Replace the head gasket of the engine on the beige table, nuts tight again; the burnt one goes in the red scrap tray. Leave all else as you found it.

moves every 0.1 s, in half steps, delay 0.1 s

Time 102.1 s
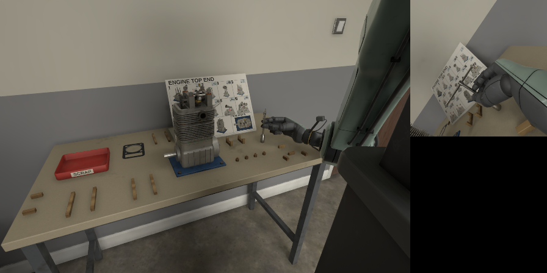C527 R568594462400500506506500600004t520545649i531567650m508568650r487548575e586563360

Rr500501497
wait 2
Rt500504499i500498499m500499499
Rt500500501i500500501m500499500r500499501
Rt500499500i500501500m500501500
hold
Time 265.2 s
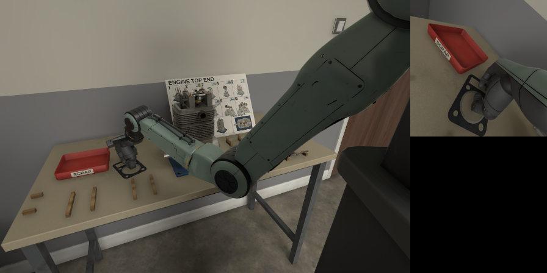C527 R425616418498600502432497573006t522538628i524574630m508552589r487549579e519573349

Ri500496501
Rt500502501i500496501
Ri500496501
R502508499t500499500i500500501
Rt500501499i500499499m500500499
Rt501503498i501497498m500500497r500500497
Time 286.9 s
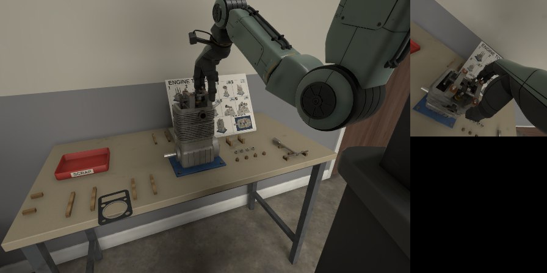C527 R502547427500600500464500593088t519502649i531610650m508610649r487548580e555525332

R496500500
R496500500
hold
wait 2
Rt500503500i500496500m500496500
Rt500505500i500495500m500495500
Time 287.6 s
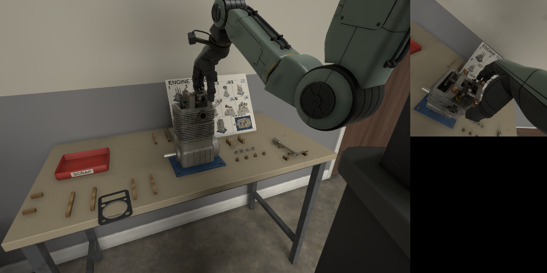C527 R501547427500600500463500593088t519502649i531610650m508610649r487548580e555525332

Ri500495500m500495500
Rt500504500i500495500m500500501
Rt500504500i500495500m500501500
Rt500504500i500500501m500501500
Rt500501500i500499500m500499500
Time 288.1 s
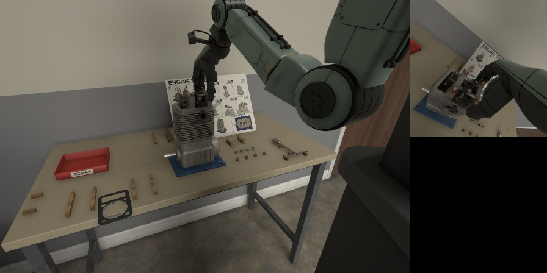C527 R501547427500600500463500593078t519509649i531604650m508607650r487548580e555525332

Rt500504500i500497500m500497500r500500499
Rt500507500i499494500m500495500r500500496
Rt501510500i499494500m500495500
Rr500500496
Rt501511500i499494500m500495500r500500497
Rr500500497
Ri499494500r500500497
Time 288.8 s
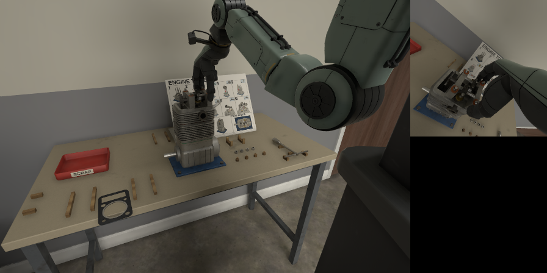C527 R501547427500600500463500593075t520510649i531603650m508605650r487548575e555525332

Rm500495499r500501497
Rt501519499i499490500m500491499r500501497
Rt502530496i499484498m500485497r500501498
Rt502534495i498482498m500483497r500501498
Rt502535494i498484498m500481497r500501498
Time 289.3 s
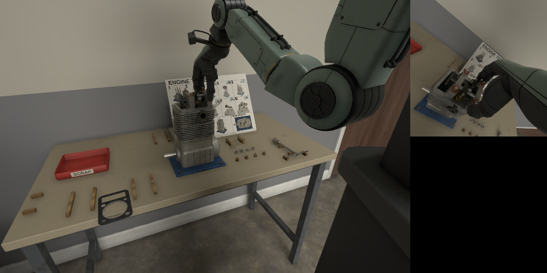C527 R501547427500600500463500593072t519511649i531599650m508605650r487549570e555525332

Rt502535494r500501498
Rm500481497r500501499
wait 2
Rt501518499i499492500m500490499
Rt501500500i500500501m500499500
Rt500499500i500501500m500501500
hold
Rt500501500i499501499m500501500
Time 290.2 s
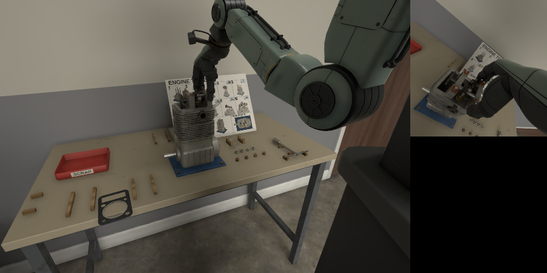C527 R501547427500600500463500593073t520510649i532599651m508605650r487551568e555525332

Rt500500499m500501500
Rt500496500i499505500m500505500
Rt500491500i499511500m500508500r500498505
Rt500493500i499512500m500506500r500497508
Rt500497500i499506500m500502500r500497508
Rt500501500i500499500m500499500r500499506
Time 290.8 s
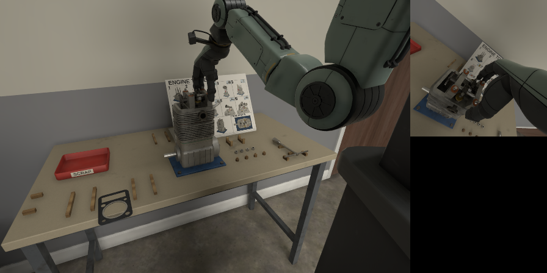C527 R501547427500600500463500593092t519501649i531612650m508613650r487548574e555525332

Rm500498500r500500504
Rm500497500
hold
hold
R503500501r500500501
hold
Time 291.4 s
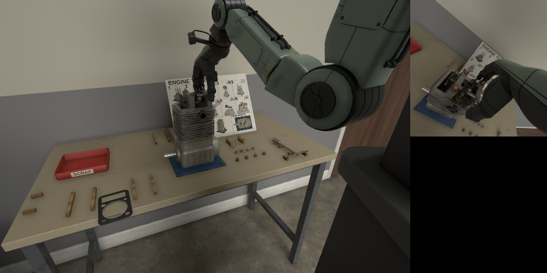C527 R501547427500600500463500593088t519503649i531610650m508610650r487548579e555525332

R503498501
hold
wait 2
Rt500504500i500496500m500497500
Rt500505500i500495500m500495500
Rt500505500i500495500m500495500
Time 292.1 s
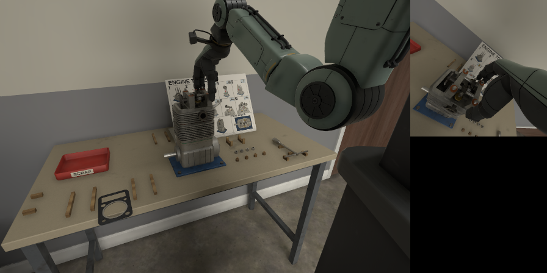C527 R502547427500600500463500593085t519504649i531608650m508609650r487548580e555525332

Rt500505500i500495500m500495500
Rt500505500i500499500m500495500
Rt499500500m501500500
Rt500503500i500498500m500499499r500500499
Rt500507500i499495500m500497499r500500497
Rt501511500i499494500m500494499r500500496
Rr500500496
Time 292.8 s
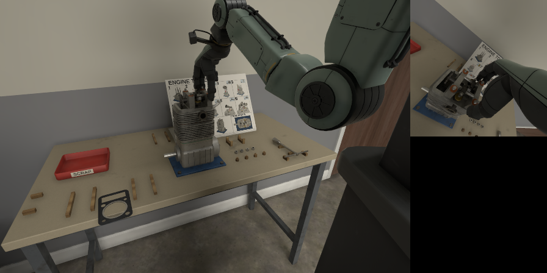C527 R502547427500600500463500593077t519509649i531605650m508605649r487548579e555525332

Rt501511500i500493500m500494500r500500496
Rr500500497
Rr500500497
Rr500501497
hold
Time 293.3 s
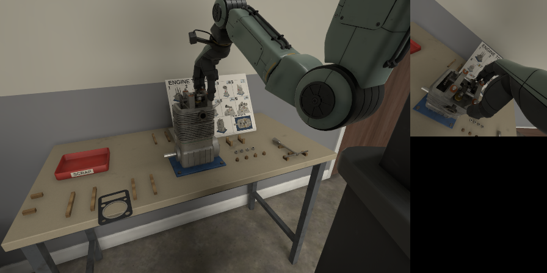C527 R502547427500600500463500593075t520510649i531604650m508604650r487548573e555525332

Rt501519499i499490500m500490499r500501498
Rt502531496i498484499m500484497r500501498
Rt502534495i498482499m500483497r500501498
Rt502535495i498481499m500482497r500501498
R500500500r500502498
hold
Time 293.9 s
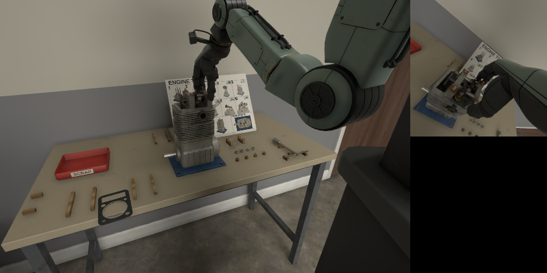C527 R501547427500600500463500593072t519511649i533601650m508604650r487550568e555525332

Ri497487499m500481497
Rt504535495
hold
R503498501
R503494501
R501490502499500503500
R503486501500500504500
R502484499501500506500
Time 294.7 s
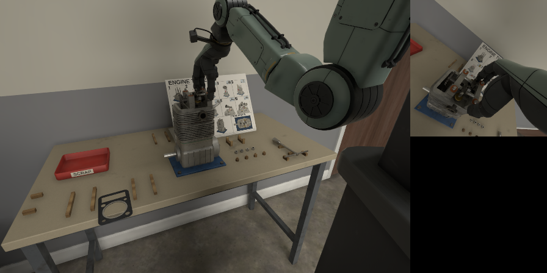C527 R501546427499600499462501593071t519511649i533599650m507604650r487552567e555525332

R502482499499500507500
R500482500
R500480500499502503500
R500478500500500504500
R500478500500500504500
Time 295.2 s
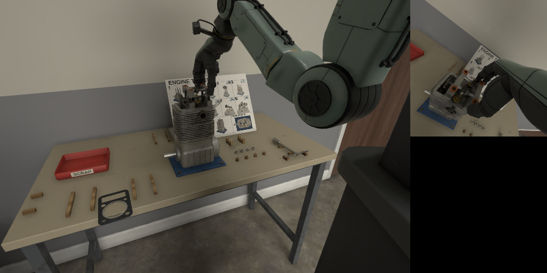C527 R501542427495600498462500593071t520512649i532599650m507604650r487552567e555524333

R500478500i496486498m501481497
R500480500498500501500
R500480500
R500482500
R500486500
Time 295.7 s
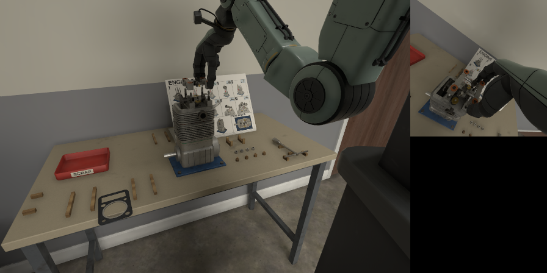C527 R501536427493600498462500592071t520512649i531599650m507604650r487552567e554524336

hold
R500498500499500503500
hold
hold
hold
hold
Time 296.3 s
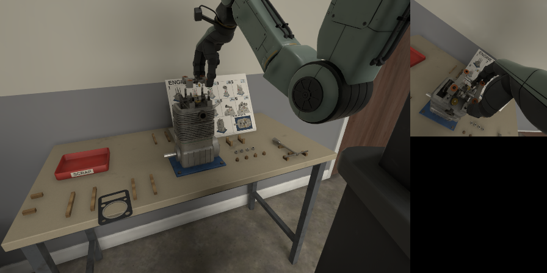C527 R501535427493600497462500592071t521512649i531599650m507604650r487552567e554524337

Rt501534494m502481497
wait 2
R491496495499498498500
R481494491
R465492485500496496500
R451492478499494494500
R437492471
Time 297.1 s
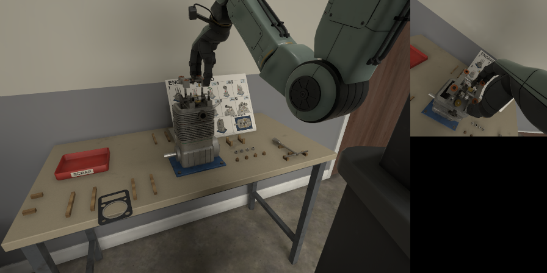C527 R497534425495600497460501592071t520512649i531599650m508604650r487552567e552523337

R428494464
R422496457
R422496456
R419496455t500534494
R417496455
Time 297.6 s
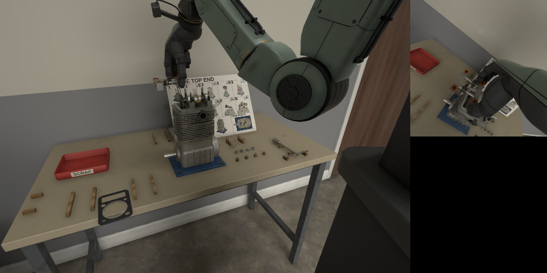C527 R479534416497600497459502591071t520512649i531599650m508604650r487552567e544522337

R420496456
R420496456
R422500457
R424504457
R430514459
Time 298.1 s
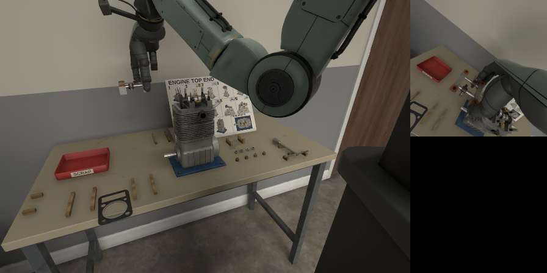C527 R456533403497600497459502591071t519512649i531599650m508604650r487552567e534520337

R437524460
R444538461
R450548465
R457560466
R462568468
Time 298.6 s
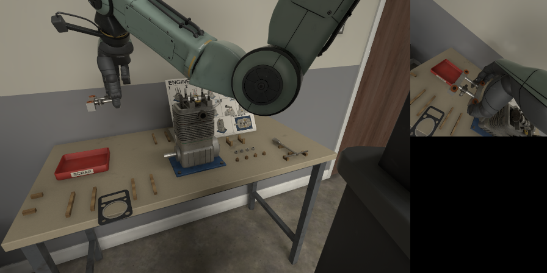C527 R437542391497600496459502591071t519512649i531599650m508604650r487552567e527518334

R467574469499498503500
R467578469
R469580470
R469578470
R467578471
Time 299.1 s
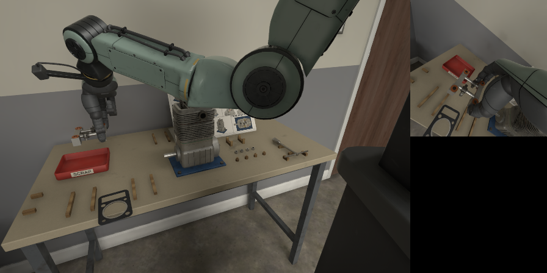C527 R428561383497600496458503591071t519512649i531599650m508604650r487552567e526518331

R467578469
R469578470
R474574474
R480570478
R486564482
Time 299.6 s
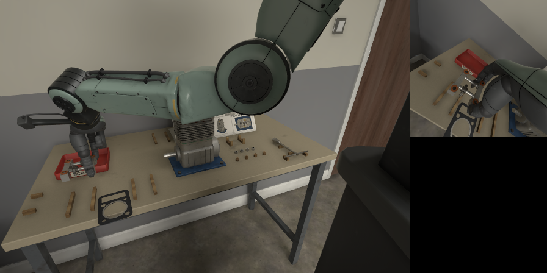C527 R418586374497600496458503591071t519512649i531599650m508604650r487552567e519515329

R492558486
R495550489
R499542492
R498532496
R500524500
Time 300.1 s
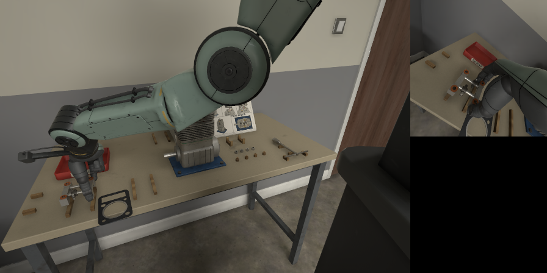C527 R415602370497600496458502591071t519512649i531599650m508604650r487552567e512512329

R500516500
R500510500
R500506500
hold
hold
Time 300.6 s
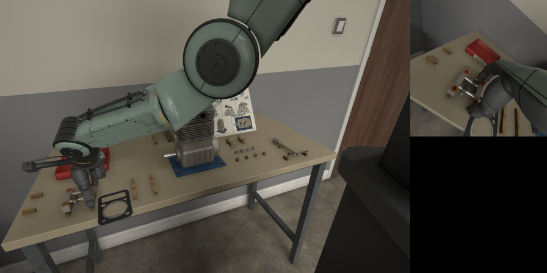C527 R415607370497600496458502591071t519512649i531599650m508604650r487552567e508509330

R502500499t501526497i499490499m501486498
Rt500509500i500496500m500495500
Rt500499500i500501500m500500501
Rm500501500
Ri499501500
Rt500501500i499501500m500501500
Rt500498500i500503500m500503500
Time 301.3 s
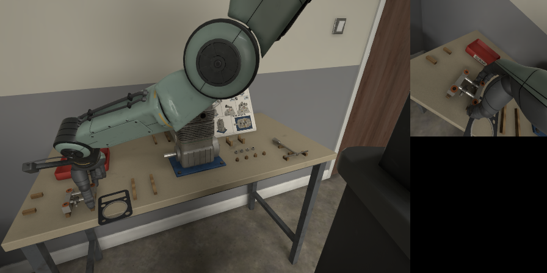C527 R415607369496600496458502591076t519509649i531601650m508606650r487552567e509510330

Rt500493500i500507500m500507500r500498503
R501500502t501489500i500511500m500509500r500497507
Ri500510500m500509500r500497508
Ri500505500m500504500r500499507
Rt500499500r500500505
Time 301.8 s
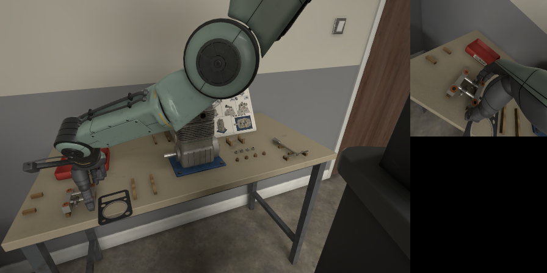C527 R415607370496600496458502591096t520499649i531612650m508615650r487549574e509510330

Rm500498500r500500504
Rm500497500
R500498500
R500488500
R500476500
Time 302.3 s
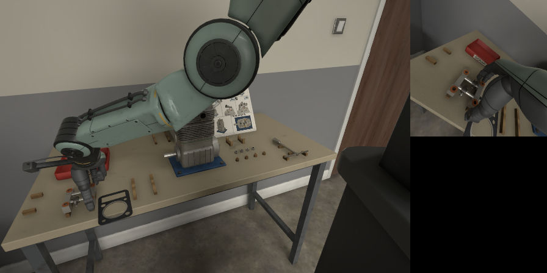C527 R415607370496600496458502591097t520498649i531614650m508614650r487548579e509510330

R502468499
R502460499
R500448500
R500444500
R500464500
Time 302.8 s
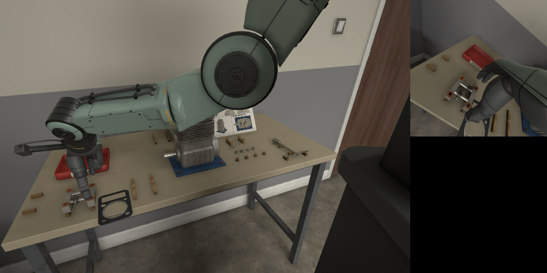C527 R415597370496600496458502591097t520498649i531614650m508614650r487548580e514513328

hold
hold
hold
R500498500
hold
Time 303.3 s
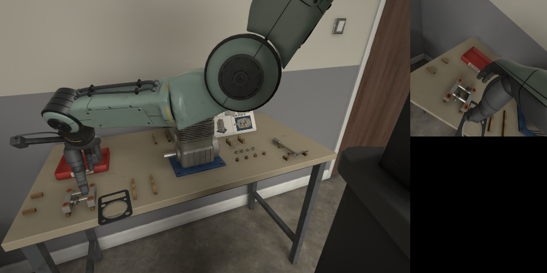C527 R415592370496600496458502591097t520498649i531614650m508614650r487548580e516514328

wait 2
Ri500501500
Rt500498500i499504500m500502500r500499506
Rt500494500i498507500m499506500r499503531
Rt500491499i497508500m498509500r497526557
Rt500492499i497505500m497509500r496569557
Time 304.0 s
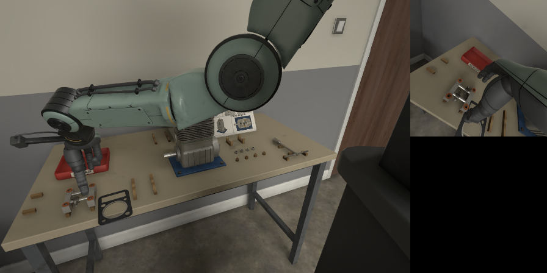C527 R415592370496600496458502591106t519494649i530620650m507618650r486547600e516514328

Rt500495499i498504499r497568533
Rr500549507
Rr501521498
hold
R505492511500502500500t500503501i500496501m500497500r500497499
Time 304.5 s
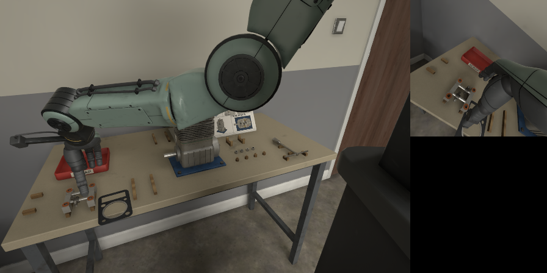C527 R415592370496600496458502591115t519487648i527624649m505625650r484625646e516514328

R511478530499504498500t500507501i500495500m500494499r500495500
R522462549499504498500t500509501i500496500m500496500r500495500
R534446568499504498500t500504500i500501499m500496500r500495500
R547436578498506496500t500502500i500504498m500496500
R553432577497506497500t500501500i501505498m500496500
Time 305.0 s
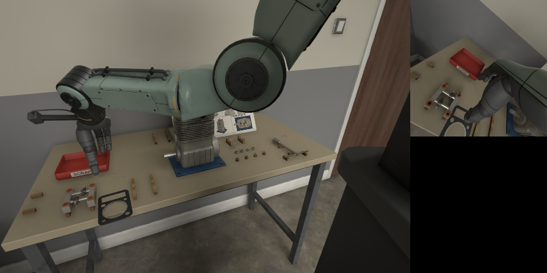C527 R421582382497600495461503592102t520495649i527614652m505619650r484618645e519515331

R557432571t500505501i501507498m501500500
R562432567499502498500t500515502i500501500m500498501
R566430561499502498500t500499500i500507498m500499500
R572430554497500497500t500496499i500504498
R575430548i500504498
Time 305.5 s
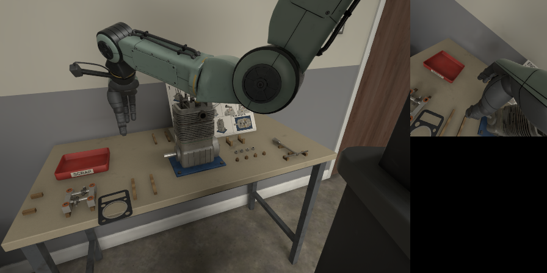C527 R439562401498600493464506593095t519502650i527616652m505616650r484616645e528518336

R578430543499496498500i500503498
R581432536i500504498
R585432530502494499500i500505498
R590442531502492499500t500507501m500498500
R593458533503492497500t500517502i500501500m500495500
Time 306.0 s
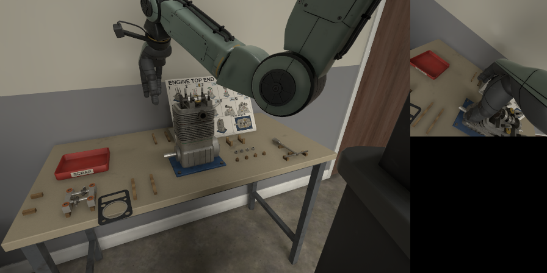C527 R461543412498600494460505591098t519497649i527614652m505616650r484616645e537520339

R599474537503490497500t500498500i501507498m500501500
R603484540505490498500t500493499i501505498m500502500
R592490536508492499500i500504498
R572494525506494499500i500504498
R545496513504496498500i500505498
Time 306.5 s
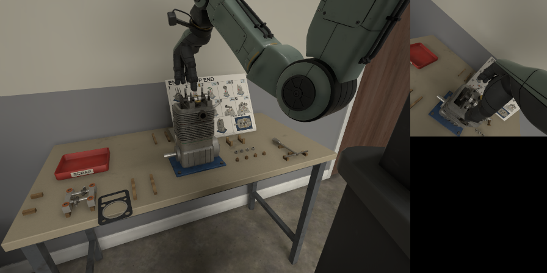C527 R488537422499600499452501588098t519497649i527614652m505615650r484616645e548523338

R516498506i500505498
Rt500506501i500506499m500499500
Rt501515502i500502500m500496500
R500500500t501523501i500496501m500493500
Rt500516500m500495500
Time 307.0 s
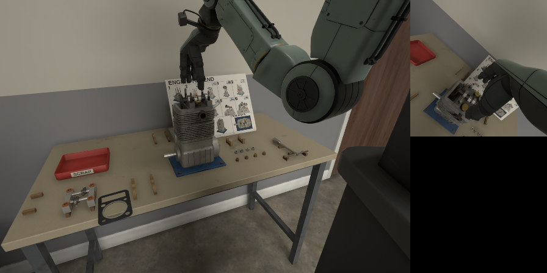C527 R491537423500600500451500587089t520506650i527617652m505613650r484616645e550523337

Rt499486498i500506498m500504500
Ri500507497
hold
Ri501504498
Ri501505498
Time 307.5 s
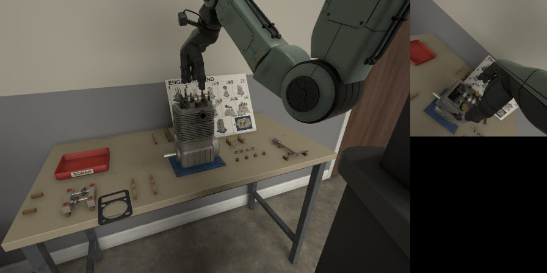C527 R491537423500600500451500587097t519498649i527614652m505615650r484616645e550523337

Ri501505498
R500508500t501505501i500507498m500499500
R500522500t501512501i500503499m500497500
R500536500t501517502i500499500m500495500
R500546500t500512501i500499500
R500548500t499489499i500504497m500503500
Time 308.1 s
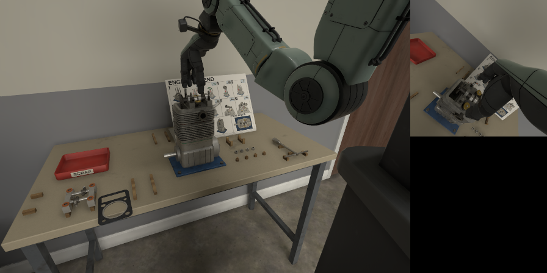C527 R491541423500600500451500587086t520507650i527612653m505613650r484616645e552524335

R502540499i500506497
R502528499
R500518500
R500512500
hold
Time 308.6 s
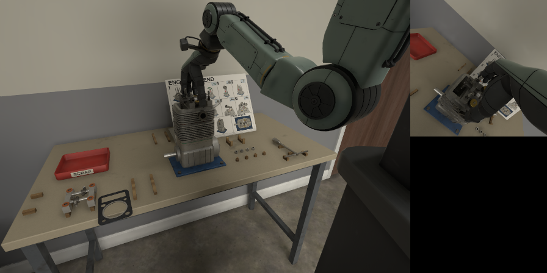C527 R492551423500600500451500587099t519497649i527615650m505615650r484616645e554525332

hold
hold
Rt500503500i500498500m500497500r500496500
Rt500504500i500496500m500495500r500495500
Rt500504500m500495500r500495500
Rt500504500i500496500m500495500r500495500
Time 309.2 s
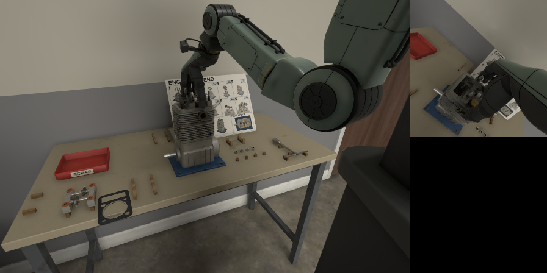C527 R492552423500600500451500587093t519500649i527612650m505612650r484612645e554525331

Rt500504500i500496500m500495500r500495500
Rt500504500i500496500m500495500r500495500
Rt500504500i500496500m500495500r500495500
Rt500504500i500496500m500495500r500495500
Rt500504500i500501500m500495500r500495500
